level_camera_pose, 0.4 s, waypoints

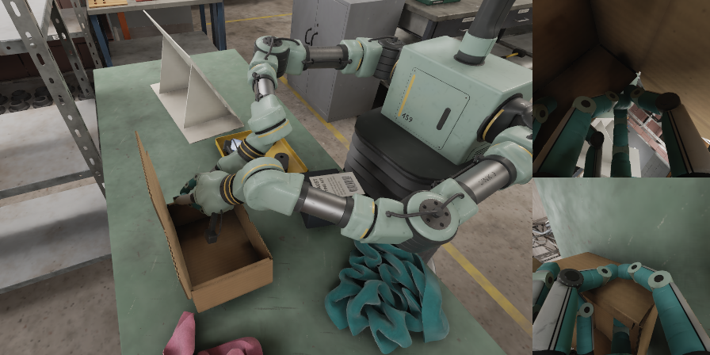R -111 567 478, -55 80 -25, 84 51 -19, 5, tips 0 -11 144, 5 -1 144, -13 7 145. L -169 518 451, -75 57 34, -62 -42 -67, 4, tips 0 12 148, -4 2 139, -11 -7 148. Base. Camera 1460, 2 71 71, 100 -3 0
R472642370445580475584551481005t500500500i500500500m500500500 L458630363425557534438458433004t500500500i500500500m500500500 B500500500

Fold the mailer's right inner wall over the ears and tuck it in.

R472642369445580475584551481024t500491503i513513502m496502502 L459635361425557534438459433030t500497499i548474516m502503499
